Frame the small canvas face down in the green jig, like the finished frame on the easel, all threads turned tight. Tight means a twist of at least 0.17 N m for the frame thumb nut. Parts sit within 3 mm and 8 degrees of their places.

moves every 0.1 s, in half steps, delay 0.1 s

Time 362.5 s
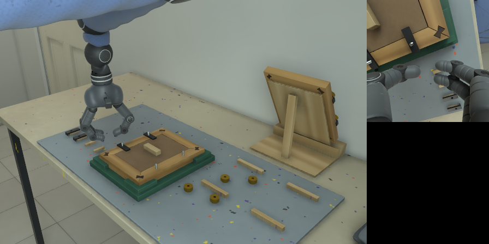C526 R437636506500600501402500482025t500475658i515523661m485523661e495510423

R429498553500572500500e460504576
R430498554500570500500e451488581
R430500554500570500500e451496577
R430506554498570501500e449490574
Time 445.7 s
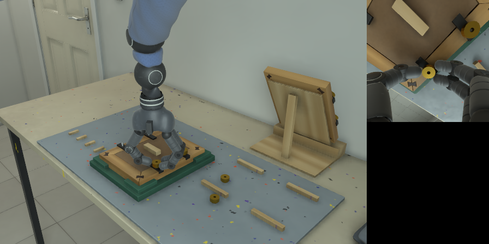C526 R480639465501600500600499492022t500477658i515522660m485522660e503486381

R497498499
hold
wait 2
R496498500498504501500t500505500i500495500m500495500
R496498500498508501500e506520491
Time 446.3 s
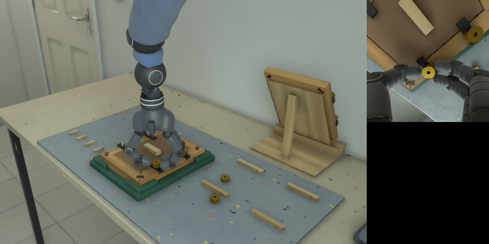C526 R480639465500600500600500496022t500477658i515522660m485522660e503486382

R498498501500512500500m500495500e509532485
R500496500500516500500t500498500i500499500m500501500e510532482
R498496501500524500500t500500499m500499499e512542478
R498498501500536500500t500503498i500499499m500498499e513548476
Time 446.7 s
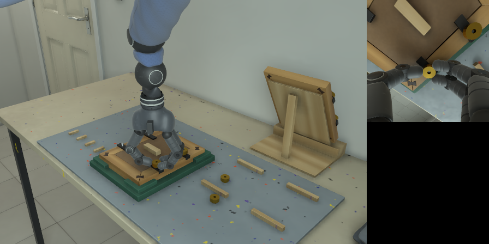C526 R480639465500600500599500488016t500479659i515518660m485518660e505490379

R498498501500560500500
R498498501499582498500
R498498501499594498500t500503499i500499500m500498499
R500498500502598499500t500504498i500498499m500497498
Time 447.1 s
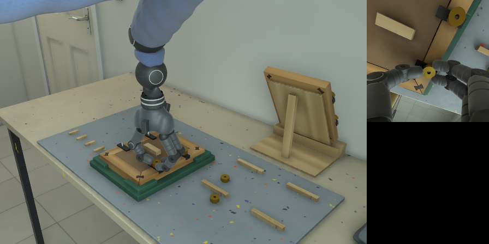C526 R480639465500600500586500449015t500480658i515517659m485518660e507497376

R500498500502600499500
R499498498500600500500t500505498i500497499m500496498e504520491
R498498501500600500500m500496499
R498496501500600500500
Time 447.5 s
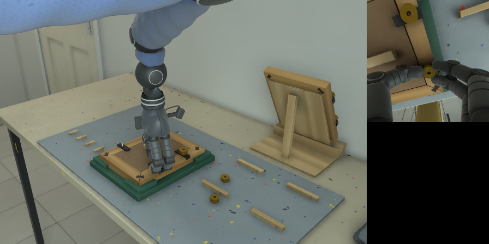C526 R480639465500600500530500405014t500480658i515516659m485517659e508503374

R499498498500600500500e504524491
R499498498500600500500t500504498
R499498498502600499500
R498498497502598499500e503514489
